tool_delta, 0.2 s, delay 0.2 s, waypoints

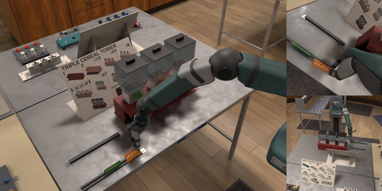R -67 961 750, 12 89 -45, -55 44 72, 0, tips 15 38 124, 17 52 126, 7 44 69. Base. Camera 1811, -3 66 75, 100 4 0

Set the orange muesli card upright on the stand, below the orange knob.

R500498496500500500500t501507498i501492497m500500496 B500500500
